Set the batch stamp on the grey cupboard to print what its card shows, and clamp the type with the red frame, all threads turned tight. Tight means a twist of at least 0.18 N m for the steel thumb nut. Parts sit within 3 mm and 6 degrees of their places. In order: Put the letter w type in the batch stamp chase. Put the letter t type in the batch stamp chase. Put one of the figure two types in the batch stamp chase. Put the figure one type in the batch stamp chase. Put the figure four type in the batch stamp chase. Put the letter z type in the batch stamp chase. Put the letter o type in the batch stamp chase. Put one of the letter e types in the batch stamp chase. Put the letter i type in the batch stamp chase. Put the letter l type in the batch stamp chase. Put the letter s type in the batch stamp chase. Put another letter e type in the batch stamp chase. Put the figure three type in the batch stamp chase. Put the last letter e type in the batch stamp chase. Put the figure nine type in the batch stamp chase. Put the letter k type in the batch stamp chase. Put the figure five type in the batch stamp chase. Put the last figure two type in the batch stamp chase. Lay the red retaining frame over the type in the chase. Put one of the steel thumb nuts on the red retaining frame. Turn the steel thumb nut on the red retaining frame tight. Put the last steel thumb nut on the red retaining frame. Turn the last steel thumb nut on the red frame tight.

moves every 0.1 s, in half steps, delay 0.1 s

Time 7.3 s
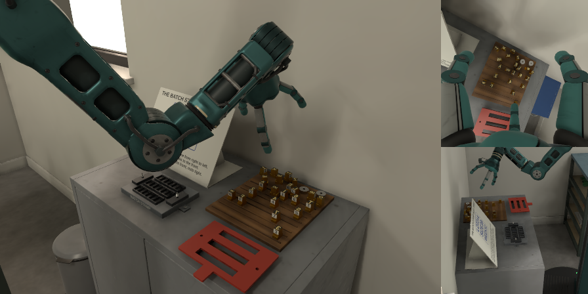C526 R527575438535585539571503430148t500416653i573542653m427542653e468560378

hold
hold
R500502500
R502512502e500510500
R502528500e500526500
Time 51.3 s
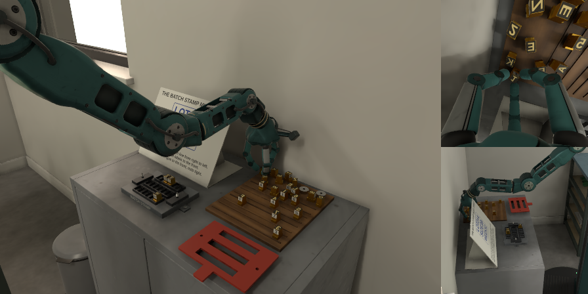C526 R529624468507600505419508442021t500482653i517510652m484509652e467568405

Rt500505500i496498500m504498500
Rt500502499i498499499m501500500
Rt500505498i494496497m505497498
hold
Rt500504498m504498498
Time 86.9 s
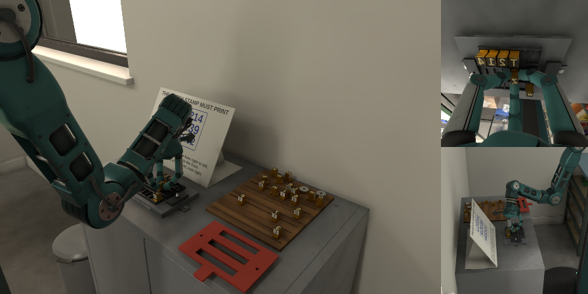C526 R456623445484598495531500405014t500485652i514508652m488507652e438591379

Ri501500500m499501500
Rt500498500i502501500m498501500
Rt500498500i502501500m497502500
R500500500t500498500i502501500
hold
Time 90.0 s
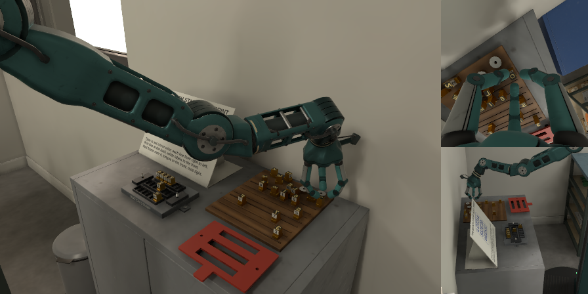C526 R562619428515599501479504402023t500480653i517510652m483510653e489559385

hold
hold
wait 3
R498510500500502500500
R498518500
R498524500
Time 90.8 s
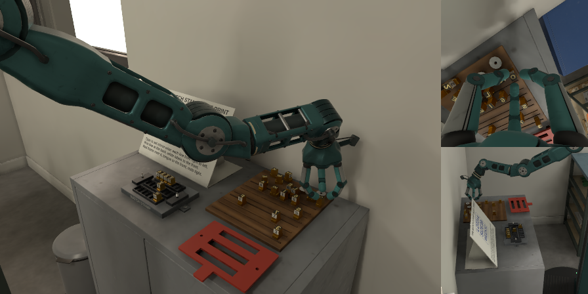C526 R562621428516599501479504402023t500480653i517510652m483510653e489559385

R500520500
R500512500
hold
hold
R500500498
Rt500503500i498499500m503499500
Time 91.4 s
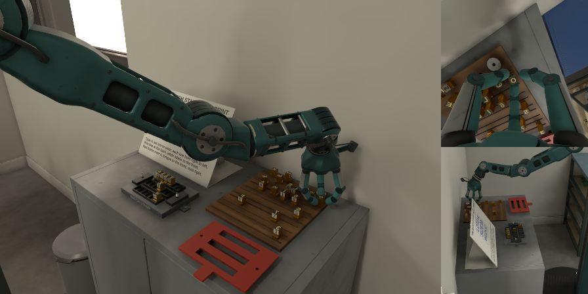C526 R562624428516599501479504402023t500480653i517510652m483510653e489559385

Rt500505500i496498500m504497500
Rt500505500
Rt500500499i496498500m501500500
Rt500499499i496497500
Rt500503498i499499499m503498498
Rt500508498i496497497m507496497
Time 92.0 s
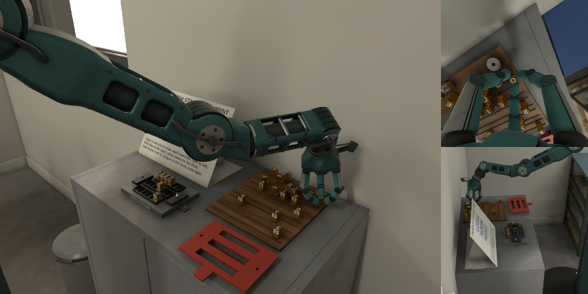C526 R562624428516599501479504402017t500482653i512507653m485509653e489559385

hold
Rt500506498m507496497
Rt500505498
Rt500504499i499500500m506497498
hold
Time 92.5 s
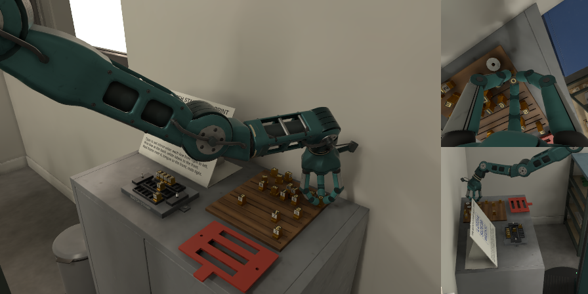C526 R562624428516599501479504402013t500484653i510506651m485508653e489559385

Rt500504498
R500496500
R500472500
R498448498
R492446485500496500500
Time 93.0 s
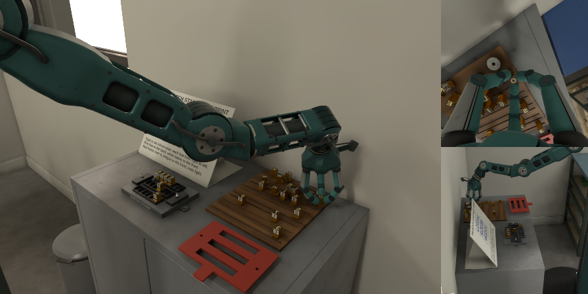C526 R562622428516599501479504402014t500484653i511506651m485508653e489560385

R484464466498488502500
R472490436496476503500i498499499m506496497
R465506413497464506500t500505498i497499498m507496496
R460524402499460504500
R461530408502460502500
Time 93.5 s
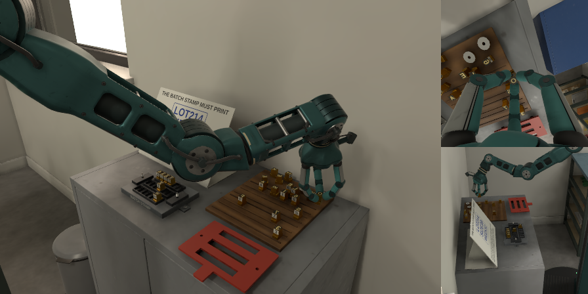C526 R557615416514599501494502400013t500484653i510506651m485508653e485567378

R469538429502468502500i498499499
R480538453502480500500
R489536478
R497526494500498502500t500504499i499500500m506497498
R500516500
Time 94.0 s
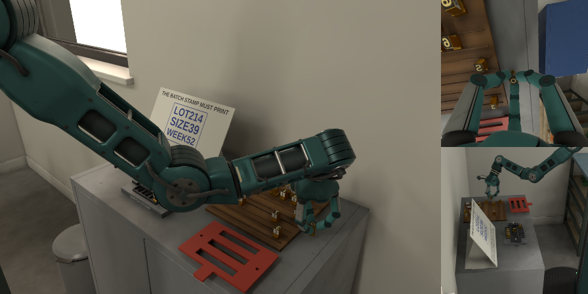C526 R550623401513599506517504402013t500484653i510506651m486508653e481573368

R502508500
R500504500t500504498m506496497
hold
hold
Rt500502499m503498498
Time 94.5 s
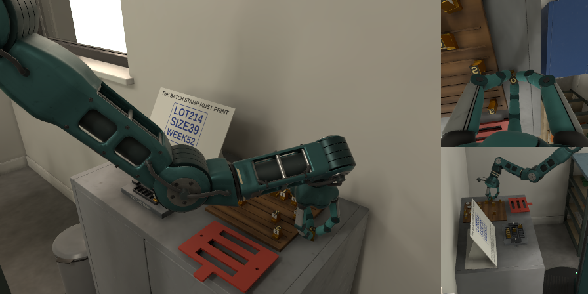C526 R550627401512599506518504402014t500484653i511506651m485508653e481573368

Rt500500501i499500500m500500501
Rt500499500i501501500m499501500
Rt500498500i502501500m499501500
Rt500498499i503502500m498501499
Rt500497500i503502500m497501500
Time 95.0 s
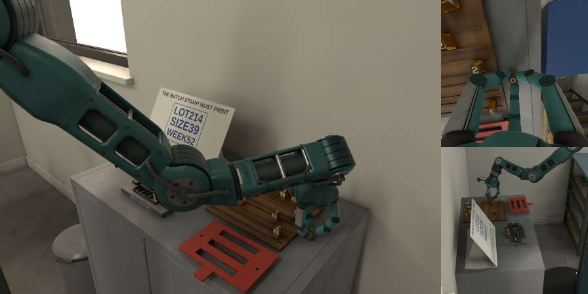C526 R550627401512599506517504402016t500482654i511506651m484509654e481573368

Ri503502500
Rt500499500i503502501m499501500
R500492500m500500499
R500476500t500501499i502501501
R498464500495490491500
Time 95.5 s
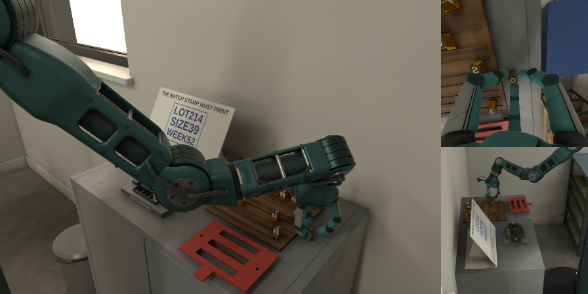C526 R550626401512599506517504402023t500479653i515509652m482510653e481573368

R496462499486476480500
R494470501476458469500
R496478503469442460500
R494488503465432457500m501500500
R496494501465428461500
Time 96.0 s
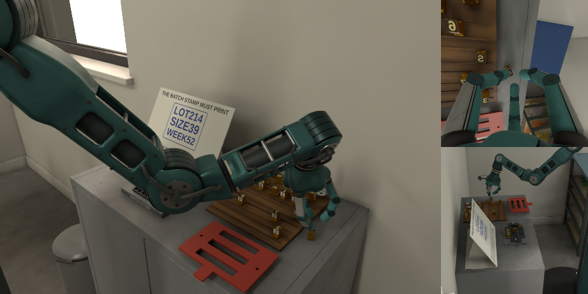C526 R550618400532595498542483411023t500480652i516509652m482510652e476576371

R496496501464424465500
R496498499464422469500
R496498499463422473500
R498498500465420475500
R498500500465420477500
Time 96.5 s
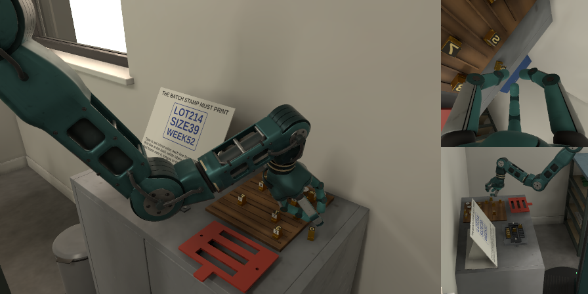C526 R549616400561579502575443466022t500480652i516509652m483510652e468582373

R498500498462420479500
R500500498462420485500
R502500500459418491500
R502502500458420499500
R502502502455420504500
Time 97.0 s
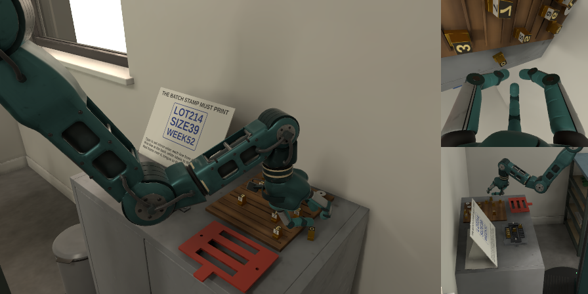C526 R549616400563574524563433540022t500480652i516509652m483510652e465583373

R502500502454422514500
R502502502453426522500
R504502502452430530500
R503506504453432536500
R503508506455436537500
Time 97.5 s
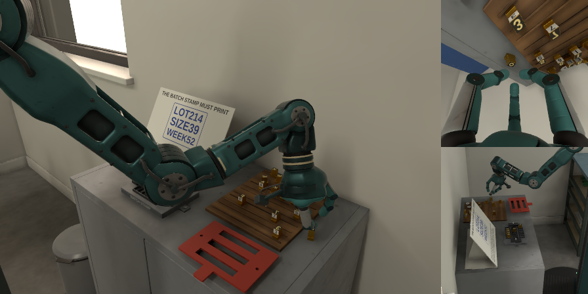C526 R549617401533591524522467592022t500480652i516509652m483510652e475575379

R501512504460442531500
R499518504469454524500
R498524502480472516500
R498522500491486509500
hold
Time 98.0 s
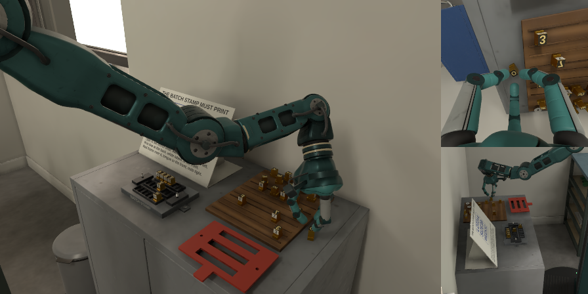C526 R549621401501600501482499598022t500480652i516509652m483510652e486562388

R500504500
hold
hold
hold
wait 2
R500506500
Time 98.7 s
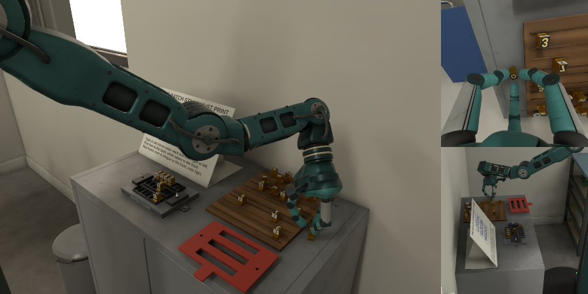C526 R549623401500600500480500598022t500480652i516509652m483510652e486561389

R498512502
R498516502
R500516502
R502510500
hold
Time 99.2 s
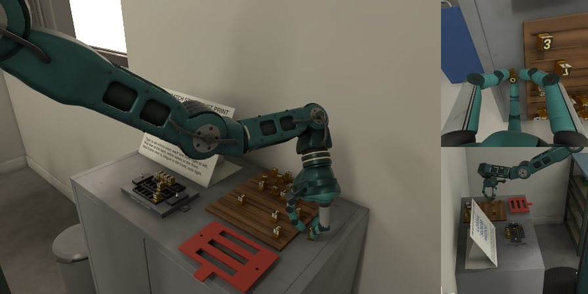C526 R548626401500600500480500598022t500480652i516509652m483510652e486560389

hold
hold
Rt500504500i496498500m504498500
hold
Rt500504500i496498500m504498500
Rt500499500i496498500m500500499
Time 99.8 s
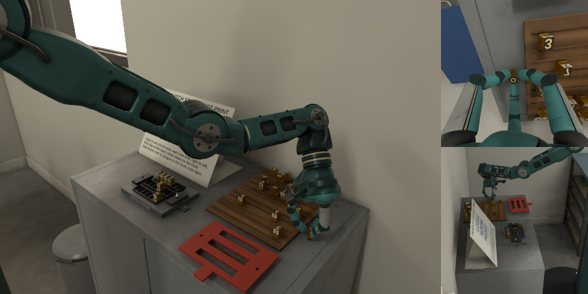C526 R548626401500600500480500598017t500483653i514508652m485509653e487560389

Rt500502499i499499499m503498498
Rt500505498i495497497m507496497
hold
hold
R498490500i498499499
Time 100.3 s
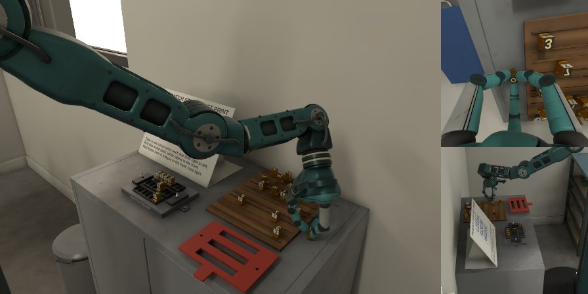C526 R548626401500600500480500598013t500483652i510506651m486508652e487560389

R498478502500502498500i499499499m505497497
R487466506507510489500t500504499i499500500m504497498
R472462513513518479500
R462462517518522472500t500504498
R455470520525524463500i498499499m505497498
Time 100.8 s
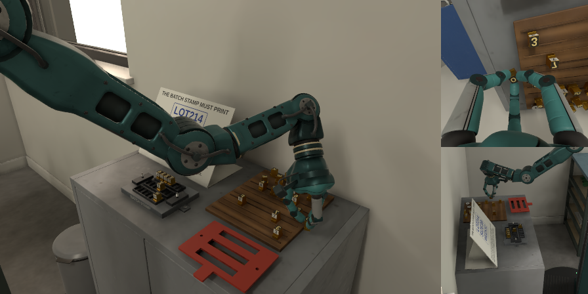C526 R545619403510599506489495599014t500483653i511506651m486508653e481567387

R451480522532528456500t500505497i497498498m506496497
R445484523538534452500t500505498
R440484529546544453500i498498499
R435486532556554457500
R435488534561562465500
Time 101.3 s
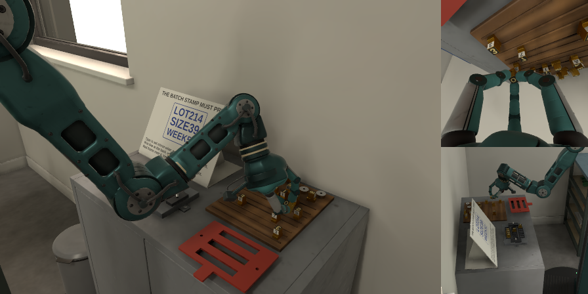C526 R532614410553581526512463592013t500483652i510506651m486508653e457586379

R437488534560568473500
R439490535559572483500t500504498i499499499m505497498
R441492535560574489500i498499499
R443494533562574492500m505496497
R443492533561572494500t500505498
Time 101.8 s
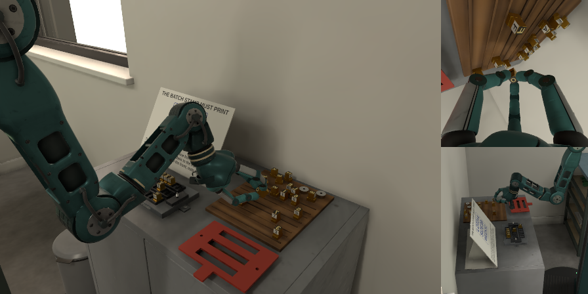C526 R517610419582555518544420541013t500483652i510506651m486508653e438593372

R443492533563572496500
R443494533564570502500
R443494533563570508500
R443494533562568516500
R445494533564568522500
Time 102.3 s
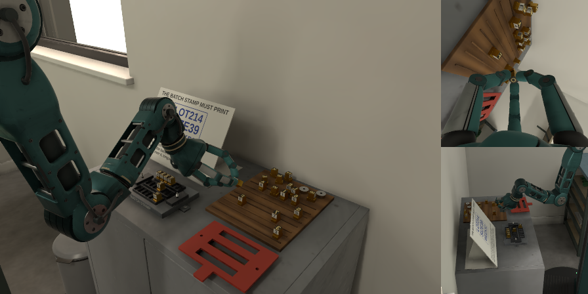C526 R502609428585553492547420463013t500483652i510506651m486508652e433593373

R446494531563566528500
R443494533560564536500
R444496531559562542500
R443498533556560548500
R442500531554558553500
